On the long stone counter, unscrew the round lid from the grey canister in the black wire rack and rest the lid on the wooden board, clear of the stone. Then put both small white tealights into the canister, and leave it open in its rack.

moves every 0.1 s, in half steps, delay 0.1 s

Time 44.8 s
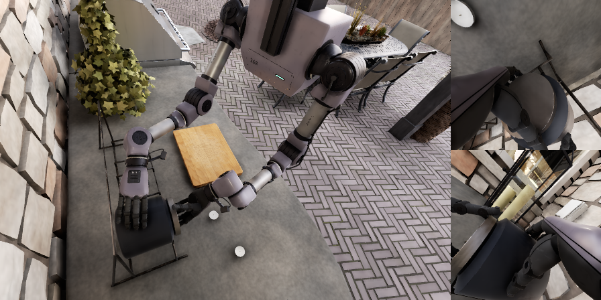C548 R458663323499590457522459412096t515485622i526605624m505606625r484607622l460602603e492635431 L480675325409495459508400495096t515527616i528376612m505378616r483381614l458389597e591654391

L502500500496500499500t500497500r501505503l501505503
Lt500497500r500501500l501506504
Rt506534506 L502500502498500498500t499496501l501505503
Lt499495503l501504502
Rm500481502 L504500499513500506500t500495503l501504502
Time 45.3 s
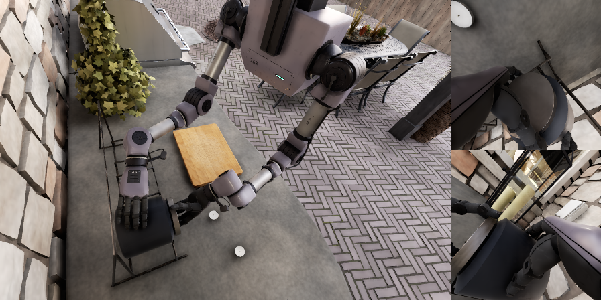C548 R458663323499590457522459412096t515485622i526605624m505606625r484607622l460602603e492635431 L480675326409495459507400498096t515521618i528376612m505377615r483384616l461400604e590654392

Rt506535506 L506502499533500515500t500498501l499498499
L508502499552500522500t500500499i500502501m500502500r500499499l497486491
Rt506535505 L510502498565500529500t500492502i500506503m500504501
L510504498569500530500t500482505i500510505m500506502r500501500
Rt506536505 L506504499569500530500t500481505m500506502r500502501
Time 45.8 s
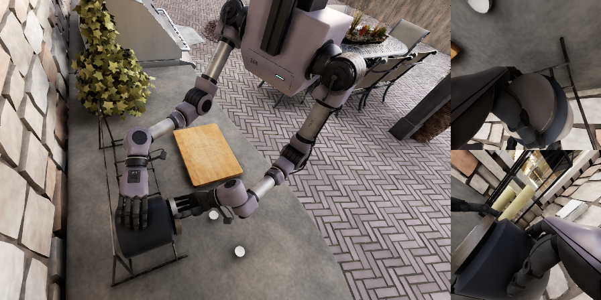C548 R458663323499591458522459412096t515485622i526606624m505607625r484607622l460602603e492635431 L481675325410495457525413458096t515517620i528378613m505378615r483383615l458389597e593653386

L504504497572500532500t500481504i500510505m500508503l500500499
L504506497572500532500i500510505
Rt506535505 L504506499570500532500i500511505r500502501
L504504499570498532500i500510505
Rt506534505m500480501 L504504499570498532500
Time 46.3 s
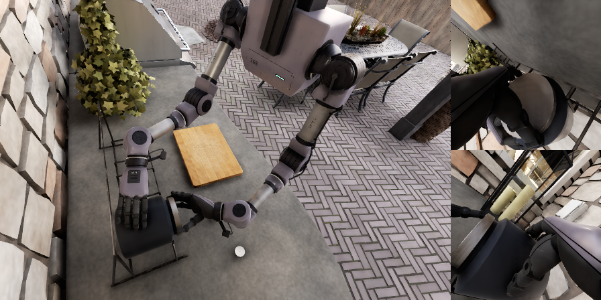C548 R458663323498591458522459412096t515486622i526606624m505607625r484607622l460602603e492635431 L482677324411499455543468415096t515515620i528378613m505378615r483383615l459391599e590652380

Rt506533505 L504506501565500530500
L504504501557500526500
Rt506532505 L502502500541498518500
L502504502524498511500
Rt505531505 L502502500
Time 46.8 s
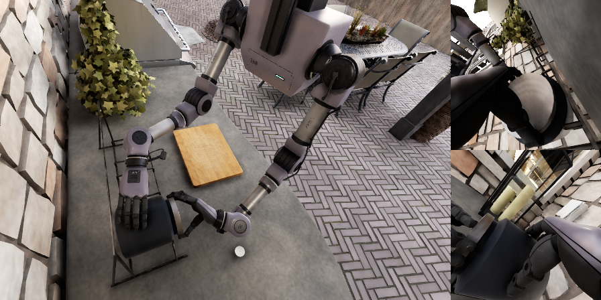C548 R458663323499591458522459412096t515485622i526606624m505607625r484607622l460602603e492635431 L482678324411501455544523413096t514515620i528378613m505378615r483383615l459391599e584651379

hold
Rt505530506 Lt501483504i500510505r500503501
Rt505529506i498480504 L504500499
Rt505528506 L508500501
L513500504
hold
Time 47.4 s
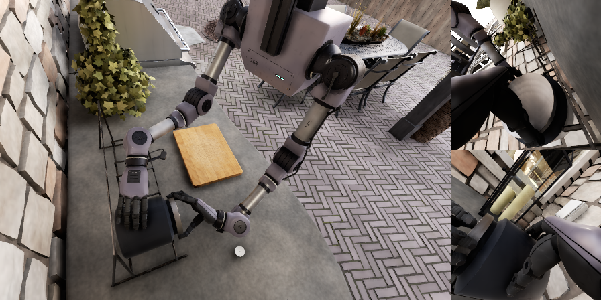C548 R458663323499590457522459412096t515485622i526605624m505606625r484607622l460602603e492635431 L483678325411501455544525414096t515515620i528378613m505378615r483384615l459391599e584651379

Rt505529506 L508502501
Rt505530506
hold
hold
R505490505t506531506 L526502508
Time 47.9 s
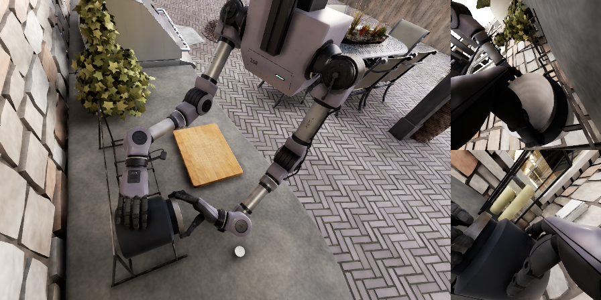C548 R458663323499590457522459412096t515485622i526605624m505606625r484607622l460602603e492635431 L483678325411501454545525414096t515515620i528378613m505378615r483384615l459391598e585651380

R505456507 L547502519500502498500i500510505r500502501
R506424515i498485503m500485501 L559506531503506491500i500509504
R505412530t503517502i500497501m500504501 L558506534507508483500i500509504
R508444564496500503500t498491499i501514498m500515500 L548510537514512474500i500509504r500503501
R515500597495500507500t496477496i502516496m500516498 L534518539517514465500i500509504r500503501
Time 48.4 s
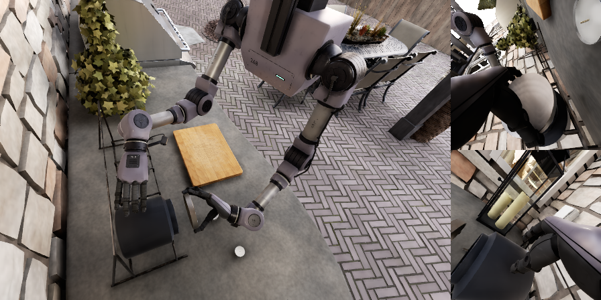C548 R459647328498591458521460411062t520514628i524590628m505593627r484607622l460602603e492635432 L496679332410512458543524413096t515515620i528378613m505378615r483384615l459391598e597653385

R519532610497502509500t496477495i501513496m500510498 L527520544518512461500i500509504r500503501
R519538608500502510500 L526516549518510461500i500509504r500502501
R519540610502500512500t499493498 L527514555518510459500i501509504r499502501
R521540610502500512500i500501500 L529516558518508459500i501508504r499502501
R523540610504502514500 L532516564518506459500i501508504r500503501
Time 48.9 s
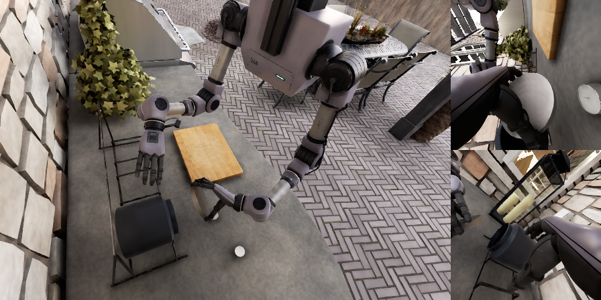C548 R463655357489590457524460411096t516488623i526605624m505606625r484606622l460602603e502649455 L504685345418550472543523413096t515515620i528378613m505378615r483384616l459391598e608653388

R525538610506502515500 L533514568518504457500i501508504r500503501
R526534605508500515500 L534514564518500457500i501509504r499503501
R526534605511500517500 L533512560516498457500i501509504r499502501
R528534607511500519500 L535512557516496457500i501508504r499502501
R528532607513498518500 L534512553516492457500i501508504r499503501
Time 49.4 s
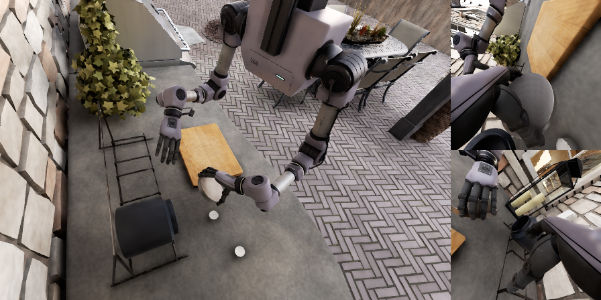C548 R470664387475589463528470409096t515487623i526606624m505606625r484606622l460602603e511653486 L514690363445581482551516416096t515515620i528378613m505378615r483384616l459390598e614653394

R530530605513496520500 L531510544514490459500i501508504r499503501
R530528603514496522500 L528506538512490462500t500483504i501508504r499503501
R529528599514494522500 L525504531511490464500i501508504r499503501
R528526593513490520500 L522504525511492468500i501508504r499503501
R523524584513490518500 L517502520510492474500i501508504r499502501
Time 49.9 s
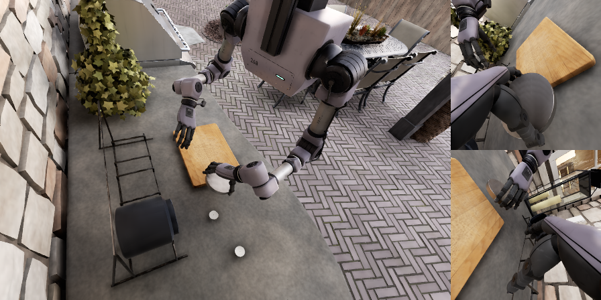C548 R477672415458587472537488408096t515487623i526606624m505606625r484606622l460602603e514643520 L524693374479597489563505422096t515515620i528378613m505378615r483384616l459390598e612653400

R519522574513490518500 L517500516509492476500i501508504r499502501
R518520562511488519500 L514500514505492479500i501508504r499503501
R514516552508488515500 L512500510504492483500i501508504r499503501
R513512543506490511500 L509500509504494485500i501508504r499503501
R509510535505492509500 L507498507504496487500i501508504r499503501
